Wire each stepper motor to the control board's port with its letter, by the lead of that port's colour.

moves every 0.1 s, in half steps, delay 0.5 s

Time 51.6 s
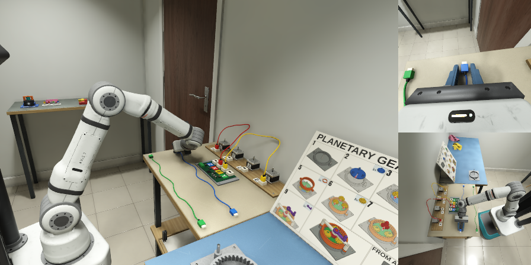C520 R479619510466562571590498544023e429538428

R503456497497492487500
R508446490490478469500
R514440483485466456500
R520440476482462449500
R525442471483460447500
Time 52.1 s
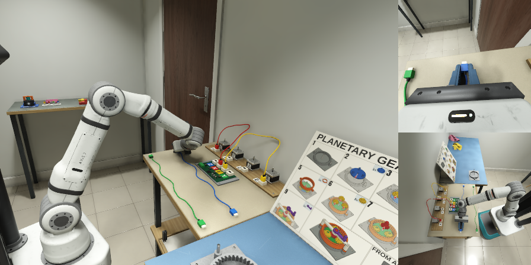C520 R479619510466562571590499544017e429538428

R530444466483460447500
R535448463483460447500
R539454459483460445500
R545464452483460445500
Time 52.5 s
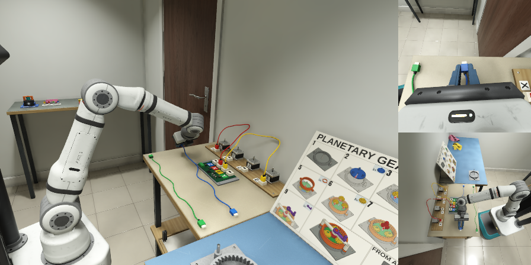C520 R481608508470572562581485556017e424536426

R552478448483460447500
R557490443483460447500
R557502443483460447500
R555508444483460445500
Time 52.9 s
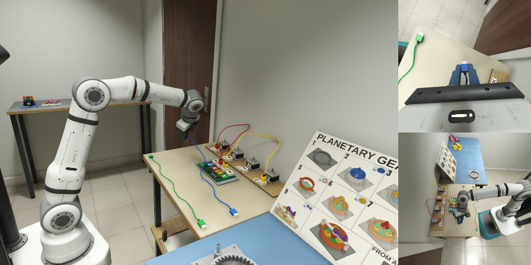C520 R487596501486588545551467580017e418534424

R555516446481460445500
R553526454481462445500
R552538466483462445500
R547550483485466454500
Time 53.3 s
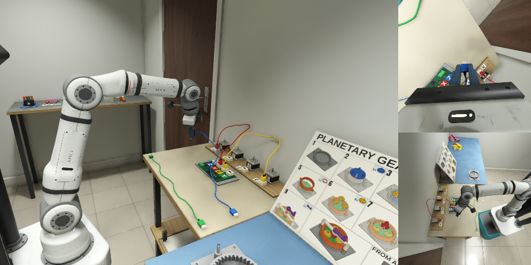C520 R498591490511594533511466594017e414532421

R541560501490476469500
R532558511496488483500
R528544514498496491500
R522526513
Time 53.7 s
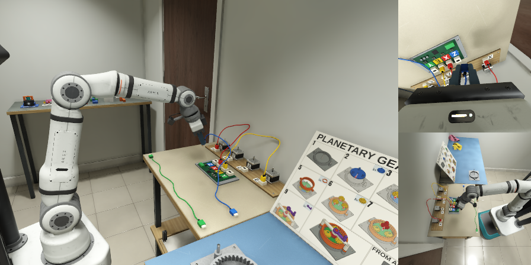C520 R510594478539588528471483594017e408530416

R520516512
R515508507
R509504504
R503500503
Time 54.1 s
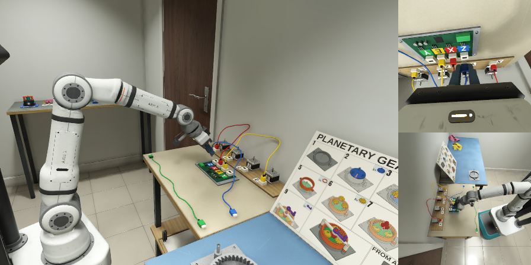C520 R519605478555578530452500588017e410530417

hold
R500500500
hold
hold
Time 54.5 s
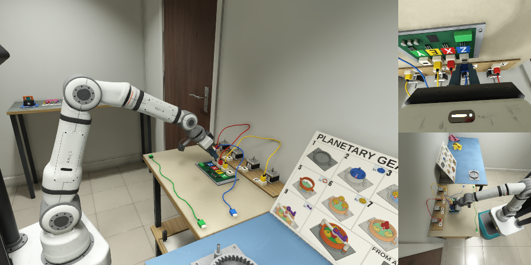C520 R523610480555578530452501588017e415532420

R500504500
R500508500
R500510500
R500512500
R500514500
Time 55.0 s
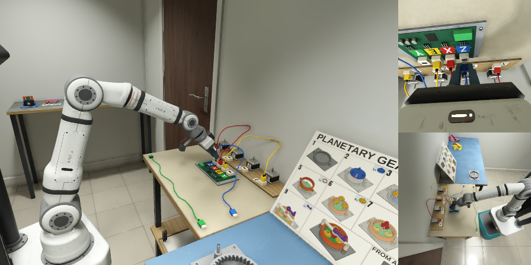C520 R523610480556578530452501588017e416532420

R500518500
R500524500
R502528500
R502532500
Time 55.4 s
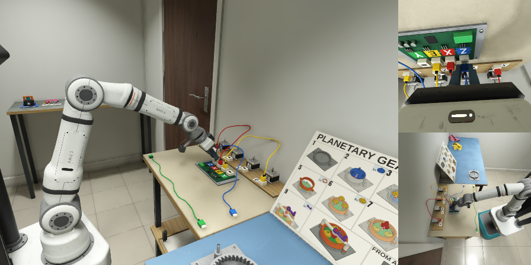C520 R523611480556578530452501588017e416532420

R502536500
R502534500
hold
hold
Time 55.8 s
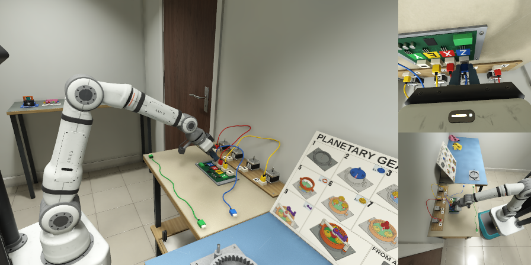C520 R523612480557576530452501588017e416532420

R500516500
R500506500
R500500500
R500496500
hold
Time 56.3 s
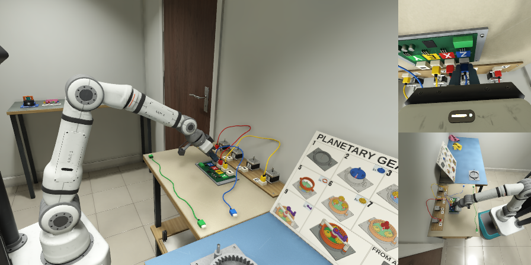C520 R523613480557576531452501588017e416532421

hold
R500496500500500500511
hold
hold
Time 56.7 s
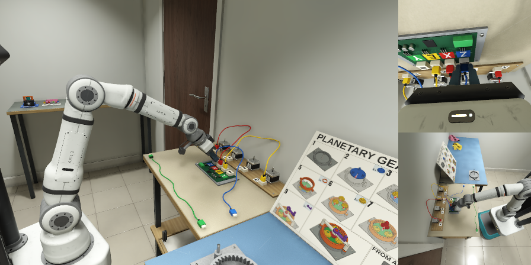C520 R523613481556578530452501588017e416533421

hold
hold
hold
R495492497
R486476491
